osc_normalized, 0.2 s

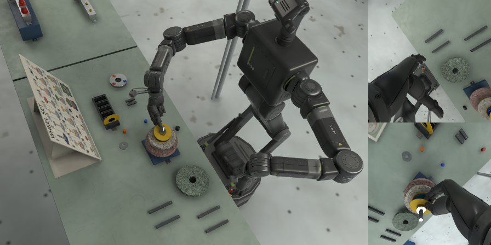R 523 -39 1010, -2 80 -60, 0 -60 -80, 0, tips 15 40 124, 24 53 125, 6 53 125, -10 43 56, -22 42 50. L 394 319 1046, 8 -76 -65, 0 -65 76, 96, tips 15 31 111, 21 -125 111, 4 -125 113, -13 -125 109, -30 -120 89. Base. Camera 965 696 2294, -35 -45 -82, -87 48 11

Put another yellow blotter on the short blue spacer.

[0.003, 0.003, -0.025, -0.113, -0.002, 0.001, 1.00, 0.000, 0.000, 0.000, 0.000, 0.000, 0.000, 0.000, 0.000, 0.000, 0.000, 0.000, 0.000, 0.000, 0.000, 0.000, 0.000, 0.000, 0.000, 0.000, 0.000, 0.000, -1.00, 0.000, 0.000, 0.000, 0.000, 0.000, 0.000, 0.000, 0.000, 0.000, 0.000, 0.000, 0.000, 0.000, 0.000, 0.000, 0.000, 0.000, 0.000]
